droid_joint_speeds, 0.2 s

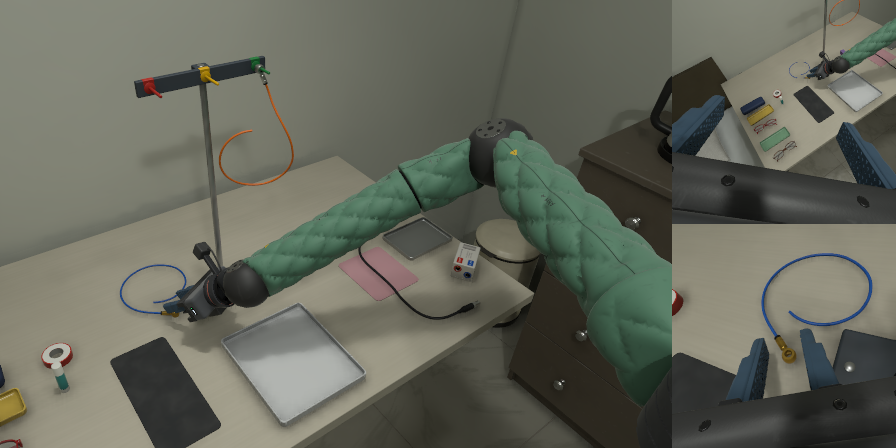R joints 93 72 -121 99 15 -34 -88, 849 -605 805, 81 -15 -57, -19 -98 -1, 32. L joints 77 25 -27 111 -95 90 -16, 710 31 1410, 34 -78 -52, -92 -17 -36, 110. Torso joints 630. Camera 399 130 1616, 14 -79 -59, -98 -21 5

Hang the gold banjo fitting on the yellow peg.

[-0.16, -0.08, 0.05, -0.12, -0.15, 0.05, 0.15, 0.72, 0.00, 0.00, 0.00, 0.01, 0.00, 0.00, 0.00, 0.00, 0.000]
